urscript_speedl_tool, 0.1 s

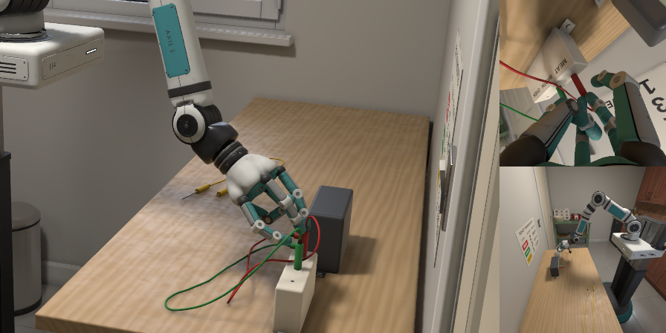R 112 526 1304, 72 58 -38, 52 -81 -28, 17, tips 0 28 100, 33 -11 147, 8 8 149, -6 6 148, -33 -11 147. Camera 658, 2 31 95, 100 -6 0

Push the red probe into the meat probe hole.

speedl(in_tool([0.007, -0.021, 0.019, 0.00, 0.00, 0.00]), a=5)
rq_move(248)
set_thumb([0.000, 0.000, 0.000])
set_index([0.000, 0.000, 0.000])
set_middle([-0.005, 0.011, 0.009])
set_ring([0.000, 0.000, 0.000])
set_little([0.000, 0.000, 0.000])
